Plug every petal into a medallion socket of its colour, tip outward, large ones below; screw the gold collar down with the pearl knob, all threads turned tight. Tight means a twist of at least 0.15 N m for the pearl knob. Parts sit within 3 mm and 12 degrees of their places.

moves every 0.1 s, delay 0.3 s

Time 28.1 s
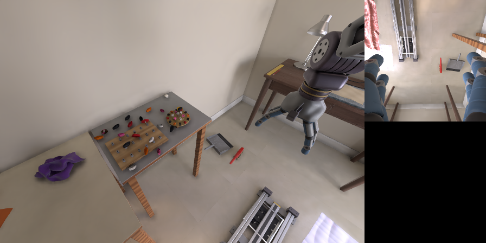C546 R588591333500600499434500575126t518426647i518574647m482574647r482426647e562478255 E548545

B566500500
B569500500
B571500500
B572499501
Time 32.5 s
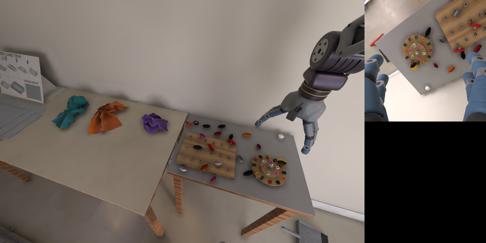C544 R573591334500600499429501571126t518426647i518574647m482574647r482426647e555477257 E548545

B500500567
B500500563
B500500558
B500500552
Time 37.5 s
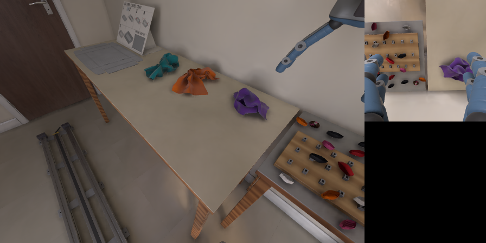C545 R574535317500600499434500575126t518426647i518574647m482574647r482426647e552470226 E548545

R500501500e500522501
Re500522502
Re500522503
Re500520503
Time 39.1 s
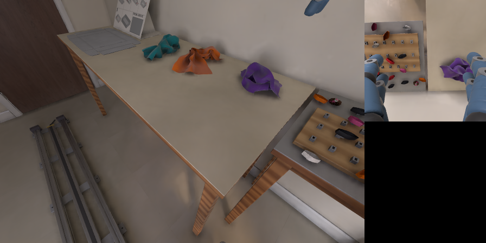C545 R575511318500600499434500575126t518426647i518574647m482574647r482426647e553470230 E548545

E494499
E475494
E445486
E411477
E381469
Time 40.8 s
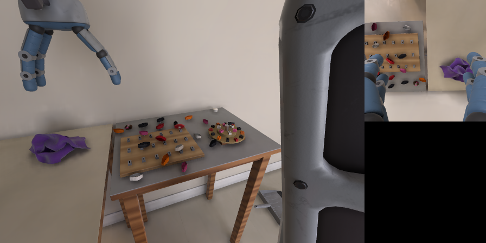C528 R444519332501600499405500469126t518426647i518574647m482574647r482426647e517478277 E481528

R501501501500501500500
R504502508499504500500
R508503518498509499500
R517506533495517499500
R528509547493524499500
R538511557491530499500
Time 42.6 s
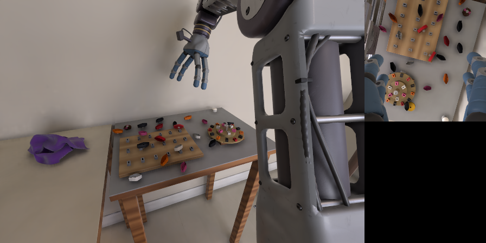C528 R511533392465592481452500588126t518426647i518574647m482574647r482426647e537487311 E481528

hold
hold
hold
hold
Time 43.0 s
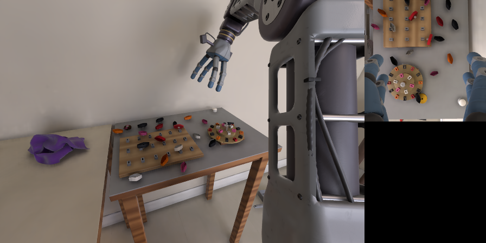C528 R522535396458590486468500595126t518426647i518574647m482574647r482426647e541488312 E481528

hold
R499500500
hold
hold
hold
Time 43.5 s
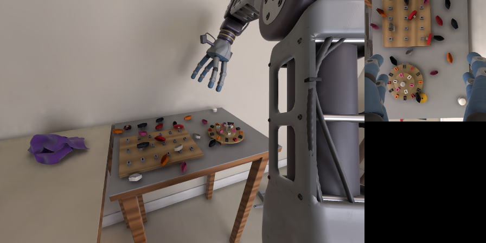C528 R522535396459590486467500595126t518426647i518574647m482574647r482426647e541488312 E481528

R506501501499498498500t500503500i500497500m500497500r500503500
R513504502498496495500t500507500i500493500m500493500r500507500
R522516504497494492500t500510500i500490500m500490500r500510500
R530529506497492489500t500511500i500490500m500490500r500510500
R535539507497491487500t500509500i500490500m500490500r500510500
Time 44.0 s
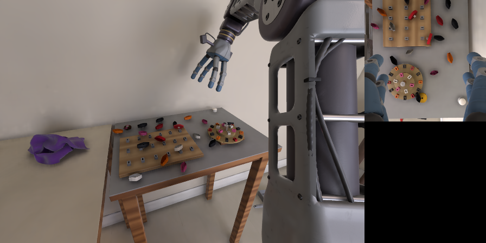C528 R523535397461591484466501594126t518428647i518572647m482572647r482428647e541489314 E481528

R536542507497491487500t500507500i500490500m500490500r500510500
R535543507497491487500t500505500i500489500m500489500r500511500
R535543507498490486500t500505500i500489500m500489500r500511500
R534542506499490486500t500506500i500489500m500489500r500511500
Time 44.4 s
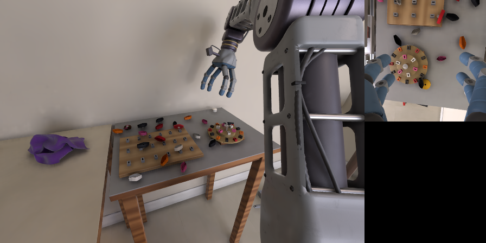C528 R537548399478595476456512589102t518441647i518559647m482559647r482441647e542493320 E481528

R532541506499491487500t500507500i500489500m500489500r500511500
R525532504499493490500t500508500i500489500m500489500r500511500
R517521503500496493500t500508500i500489500m500489500r500511500
R508509502500498496500t500509500i500488500m500488500r500512500
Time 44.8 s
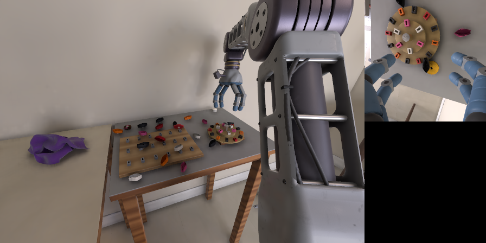C528 R554569401502596471446525581079t518449647i518544647m482544647r482456647e543497326 E481528

Rt500509500i500488500m500488500r500512500
R500500500t500509500i500488500m500488500r500512500
Rt500509500i500494500m500494500r500506500
Rt500510500i500495500m500495500r500505500
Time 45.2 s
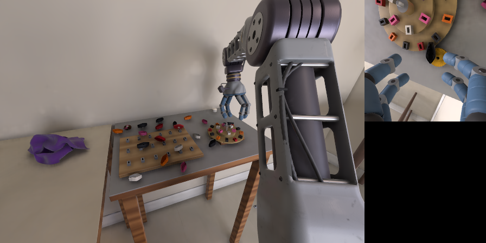C528 R559574402510595471445530578055t518460647i518531647m482531647r482469647e543499328 E481528

Rt500511500
Rt500503499i500495499m500495499r500505499
Rt500510496i500483494m500483494r500517494
R500501500t500503500i500499500m500499500r500501500
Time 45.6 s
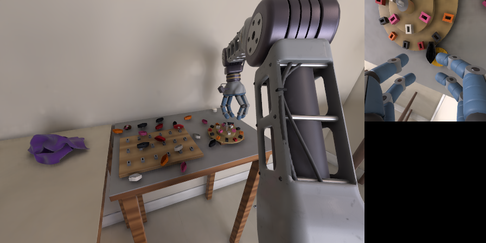C528 R559574402510595471445530578038t518470647i518524647m482524647r482476647e543498328 E481528

R500503500501501500500t500503501
R500505500501501501500t500497501i500505502m500505502r500495502
R500506500501501501500t500501501i500503501m500503501r500497501
R501508501501502501500
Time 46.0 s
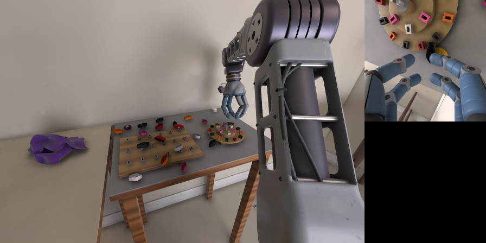C528 R559575402510595471445529578024t518478646i518518646m482518646r482482646e544498328 E481528

R501511501t500502500
R501513500i500501500m500501500r500499500
R500511500
R500506500
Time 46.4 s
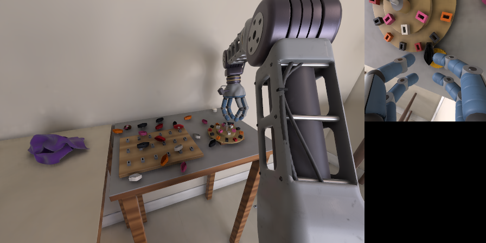C528 R559578402508596472447528580026t518478647i518520647m482520647r482480647e544499328 E481528

hold
R500501500
hold
R500500500
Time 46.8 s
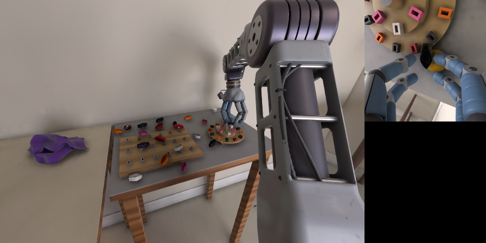C528 R559581402508596472447528580026t518479646i518521647m482521647r482479647e544499328 E481528

Rt500502500i500497500m500497500r500503500
Rt500504500i500495500m500495500r500505500
Rt500504500i500495500m500495500r500505500
Rt500504500i500495500m500495500r500505500
Rt500504500i500495500m500495500r500505500
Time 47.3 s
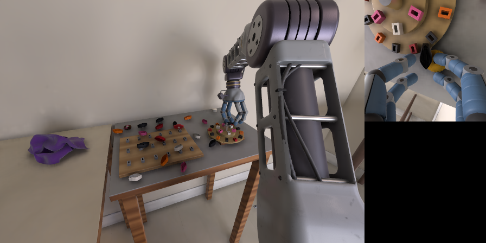C528 R559582402508596472447528580022t518480646i518519647m482519647r482481647e544499328 E481528

Rt500502500i500498500m500495500r500505500
R500496500t500501500m500497500r500503500
R500487499501501500500t500508496i500487494m500489495r500511495
R501479495504502499500t500517492i500474487m500478488r500522488
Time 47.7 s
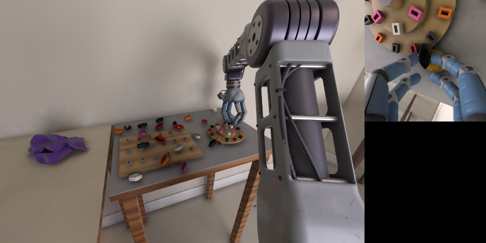C528 R559581402508596472447528580016t518483647i518516647m482513647r482487647e544499328 E481528

R503477488510505496500t500525487i500464479m500470480r500530480
R505480479516508492500t500523488m500475484r500525484
R506487471521510489500t500523488
R506494470522510487500
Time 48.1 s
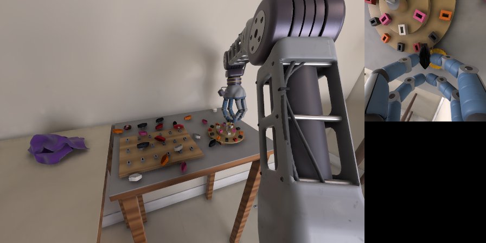C528 R560574400510597479450523584013t518485646i518514646m482505643r482495643e544494322 E481528

R504499476518509489500
R501503484511506493500
R501507493505503497500
R500508498
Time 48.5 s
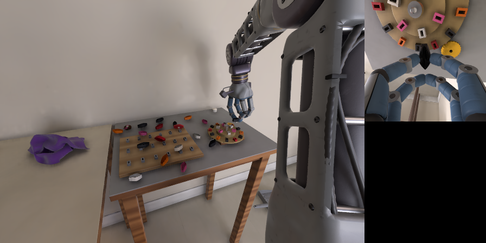C528 R562571390524597503464506593012t518485645i518514646m482505643r482495643e540481297 E481528

hold
hold
hold
R500502502498500500500
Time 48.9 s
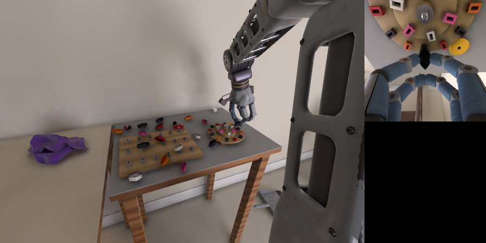C528 R563574387528596508468501595012t518485645i518514646m482505643r482495643e539480294 E481528

R500504503497500500500
R501505503
R502504501
R501505500
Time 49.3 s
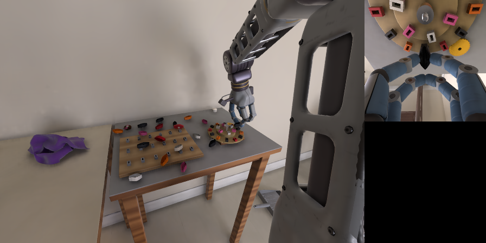C528 R563574388528596506468503595012t518485645i518514646m482505643r482495643e539481296 E481528

R500505500
R500506500
hold
hold
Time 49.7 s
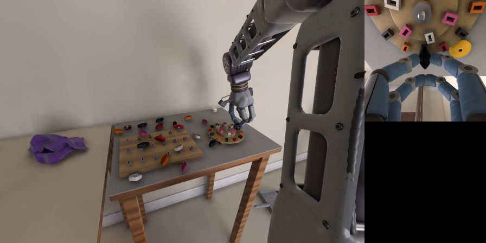C528 R563576388528596506468504595012t518486645i518514646m482505643r482495643e539481297 E481528

R500501500
hold
hold
Rt500518493i500473487m500481490r500519490
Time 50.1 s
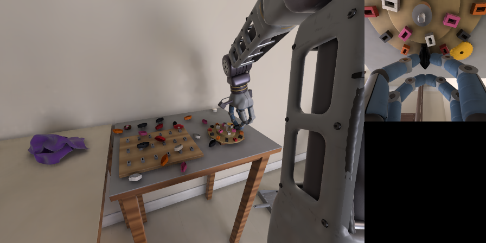C528 R563577388528596506468504595012t518486645i518514646m482505643r482495643e539481297 E481528

Rt500506498i500490497m500493497r500507497
Rt500499500i500500501m500500501r500500501
Ri500501500m500501500r500499500
Rt500500499
Rt500500499i500500499m500500499r500500499
Rt500498499i500502499m500502499r500498499
R500499500t500498500
R500491500
R498481498500499500500t500499501i500502500m500504501r500496501
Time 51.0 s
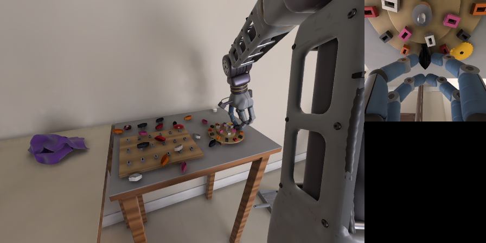C528 R563577388528596506468504595018t518483645i518517646m482508643r482492643e539481297 E481528

R488471492501494497500m500508503r500492503
R475468484503488494500t500500501i500501501m500508503r500492503
R461476473506481491500m500507503r500493503
R451492465508476490500m500504501
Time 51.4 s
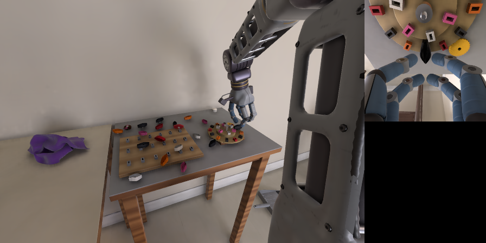C528 R560568386530595509462503593022t518481646i518519646m482513645r482487645e538480293 E481528

R446509462510474490500
R449520464510475491500t500499500r500498500
R461521472508481494500m500501500r500499500
R475517481505487496500
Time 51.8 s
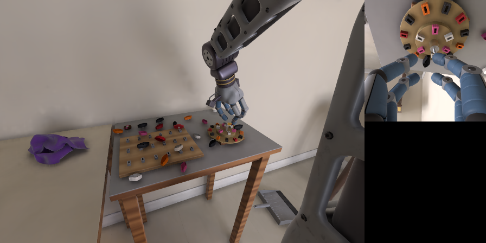C528 R539567373537587532433501575022t518481646i518519647m482518646r482482647e535475270 E481528

R488510491
R496503497500498500500
hold
hold
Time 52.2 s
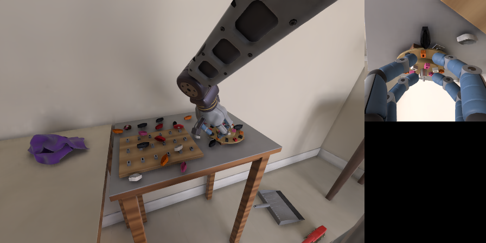C528 R530572366536582544422501563023t518480646i518519647m482519646r482481647e537475262 E481528

hold
hold
hold
R501500501
hold
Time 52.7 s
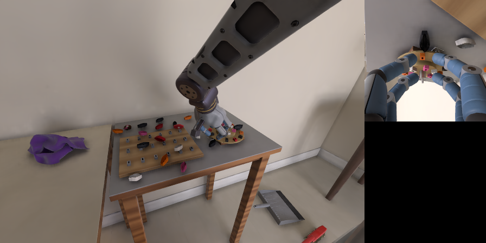C528 R530572366536583544422500563023t518480646i518519647m482519646r482481647e537475261 E481528

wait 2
R500506499500502500500t500498500i500503500m500503500r500497500
R500512499500503500500
R501514499500502500500t500498500
R501514500
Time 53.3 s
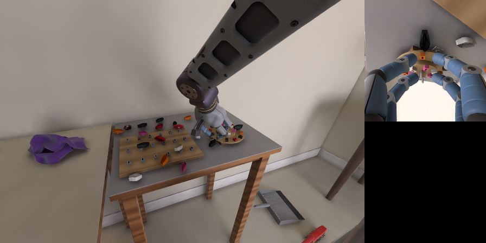C528 R530573366536583543423500563023t518480646i518520647m482520646r482481647e537475262 E481528

R500511500500501500500
R500508500
R500504500
R500502500
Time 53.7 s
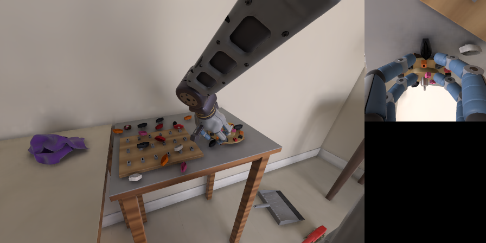C528 R530579366537583543424500565028t518478646i518522647m482522646r482478647e535475266 E481528

hold
hold
Rt500501500i500498500m500499500r500502500
Rt500504500i500494500m500496500r500505500
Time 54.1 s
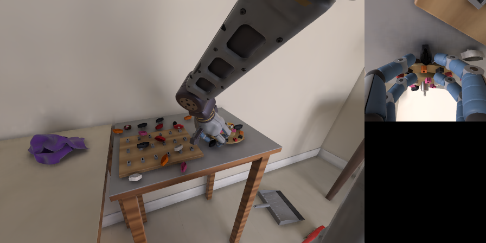C528 R530580366537583542424501566028t518478646i518522647m482522646r482478647e535475266 E481528

Rr500505500
Rt500504500i500494500m500496500r500505500
Rt500504500i500494500m500496500r500505500
R500498500t500504500i500494500m500496500r500505500
R501489501500499500500t500499500i500499499m500496500r500505500
R503477505500498500500t500499500m500496500r500505500
